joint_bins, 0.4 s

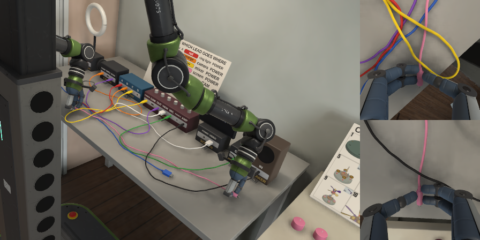R joints 45 11 59 -31 -96 -50, 308 -526 21, 0 0 -100, 99 16 0, 6, tips 0 -13 128, 12 10 130, -12 10 130. L joints 0 -29 96 22 -101 32, 176 179 20, 0 0 -100, -83 -56 0, 5, tips 0 12 128, 12 -10 130, -12 -11 130. Torso joints 816. Base. Camera -494 -842 742, 70 51 -50, 66 -73 18

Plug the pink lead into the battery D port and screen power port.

110 110 162 119 122 106 0 128 130 127 128 125 126 128 126 127 109 140 133 113 104 104 0 128 125 126 128 130 126 128 131 126 128 128 128 128
